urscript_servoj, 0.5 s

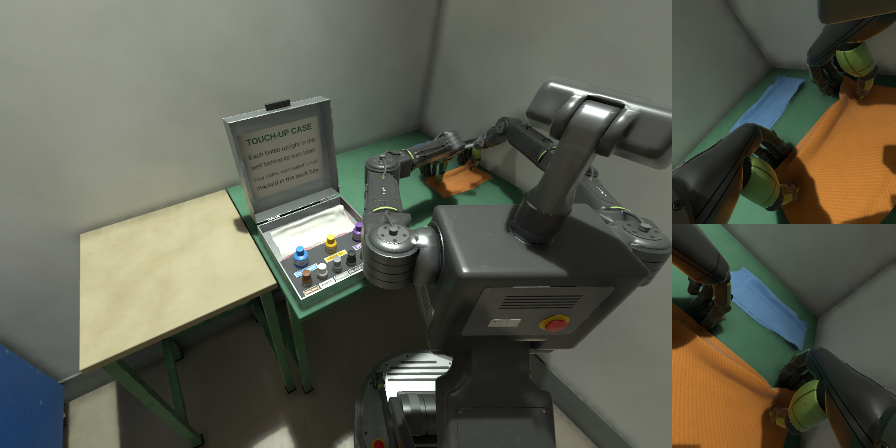R joints 81 18 -73 33 83 -55 -21, 724 -198 815, 2 -4 -100, 87 50 0, 36, tips 15 22 124, 21 73 125, 4 74 125, -13 71 122, -28 73 110. L joints 83 -1 -87 56 50 -71 72, 640 -55 815, 0 -7 -100, -99 -13 0, 41, tips 16 -22 124, 21 -75 125, 4 -80 125, -12 -75 121, -28 -77 109. Torso joints 297. Base. Camera -350 318 1497, 73 0 -68, -1 -100 -1
servoj([1.4207, 0.3200, -1.2750, 0.5692, 1.4536, -0.9538, -0.3655]) # right
rq_move(158) # right
set_thumb([0.015, 0.022, 0.124]) # right
set_index([0.021, 0.073, 0.125]) # right
set_middle([0.004, 0.074, 0.125]) # right
set_ring([-0.013, 0.071, 0.122]) # right
set_little([-0.028, 0.073, 0.110]) # right
servoj([1.4566, -0.0114, -1.5233, 0.9825, 0.8719, -1.2331, 1.2497]) # left
rq_move(147) # left
set_thumb([0.016, -0.022, 0.124]) # left
set_index([0.021, -0.075, 0.125]) # left
set_middle([0.004, -0.080, 0.125]) # left
set_ring([-0.012, -0.075, 0.121]) # left
set_little([-0.028, -0.077, 0.109]) # left
set_torso([0.297])
set_base([0.000, 0.000, 0.0000])

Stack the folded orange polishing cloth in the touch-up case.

servoj([1.4064, 0.3563, -1.2793, 0.6328, 1.4428, -0.9490, -0.3347]) # right
rq_move(197) # right
set_thumb([0.016, 0.034, 0.122]) # right
set_index([0.021, 0.065, 0.124]) # right
set_middle([0.004, 0.070, 0.125]) # right
set_ring([-0.013, 0.067, 0.122]) # right
set_little([-0.027, 0.069, 0.110]) # right
servoj([1.4637, 0.0001, -1.5478, 1.0135, 0.8860, -1.2348, 1.2775]) # left
rq_move(170) # left
set_thumb([0.015, -0.029, 0.124]) # left
set_index([0.021, -0.070, 0.125]) # left
set_middle([0.004, -0.076, 0.125]) # left
set_ring([-0.012, -0.071, 0.121]) # left
set_little([-0.028, -0.073, 0.109]) # left
set_base([0.000, 0.000, -0.0005])
